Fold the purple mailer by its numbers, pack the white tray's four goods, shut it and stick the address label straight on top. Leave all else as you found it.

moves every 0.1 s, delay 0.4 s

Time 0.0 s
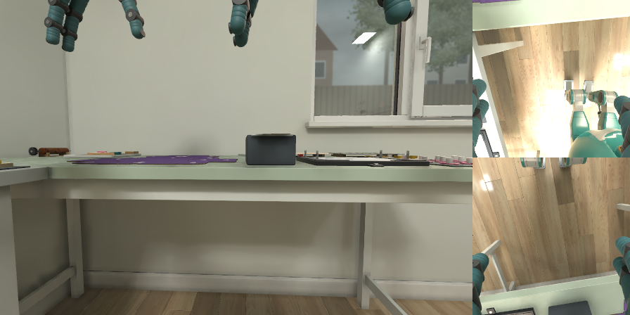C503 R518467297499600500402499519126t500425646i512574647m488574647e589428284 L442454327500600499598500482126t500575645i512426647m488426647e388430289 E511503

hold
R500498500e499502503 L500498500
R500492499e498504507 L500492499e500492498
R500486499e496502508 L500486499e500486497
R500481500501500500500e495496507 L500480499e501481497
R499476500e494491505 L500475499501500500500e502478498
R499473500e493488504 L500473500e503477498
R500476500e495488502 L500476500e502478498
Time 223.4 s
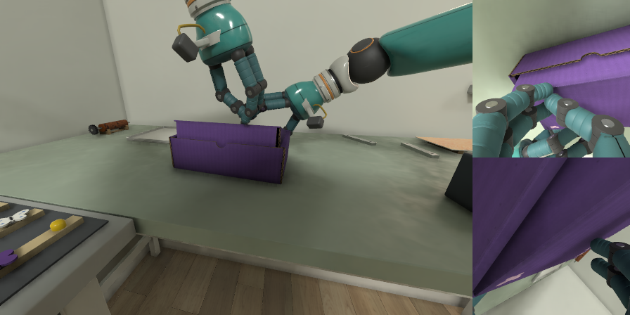C520 R513520358423557530437439453083t500448645i512548647m488550647e593475276 L503510331532594515425515565000t500502644i512494646m488495647e410462316 E517521

Ri500501500 L499514500
Ri500508500 L500513500
R499502499i500510500 L500510500
L500506500
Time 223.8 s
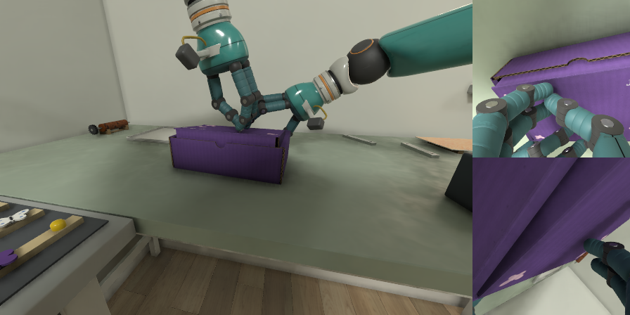C520 R513521358424557530436439453078t500449645i512540647m488550647e593475276 L500514334527596511422515561000t500502644i512494646m488495647e411464316 E517521

hold
hold
hold
Re501510498
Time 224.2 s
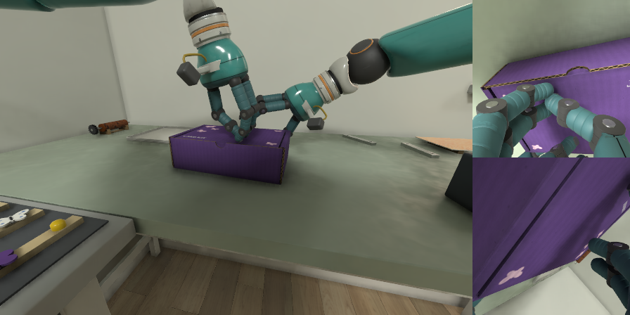C520 R513521358424557530436440452082t500449645i512547647m488550647e593475276 L500519334527596511423515561000t500502643i512494646m488495647e411466316 E517521

Rt500500501e501518496
Re501521496
Re499521496
Re498522496
Re497522496
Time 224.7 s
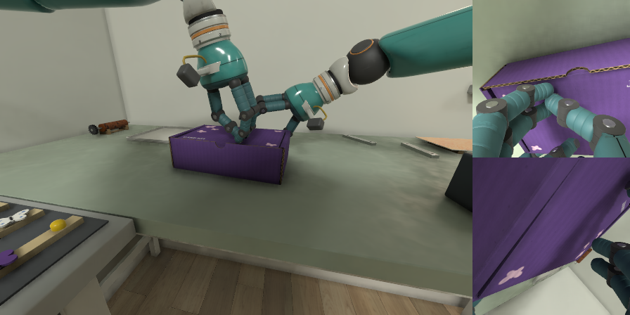C520 R513522358424557530436440452083t500449645i512549647m488550647e594476276 L500519334527596511423515561000t500502643i512494646m488495647e411466316 E517521

Rt500501499i500498500m500499500e495521496
R501494501t500510499i500490500m500491500 L500499500t500504501i500498500m500499499
R504486502t500512500i500488500m500489500 L500497500t500514502i500490501m500489500
R508477501500503500500i500488500m500489500 L500493500t500522502i500483501m500482500
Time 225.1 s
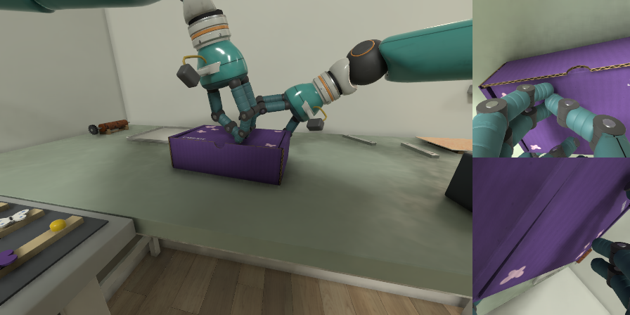C520 R513522358424557530436439453083t500449646i512549647m488550647e593485274 L500519334527596511423515561000t500502643i512494646m488495647e411466316 E517521

R511470500498505500500t500494500i500488500m500488500 L500490500t500520501i500484500m500481500
R510475497496509500500i500488500m500488500 L500489500i500489500
R507486493495514499500i500489500m500488500 L500487500m500494500
R505493490494516499500t500505499i500501499m500500499 L498485503500499501500
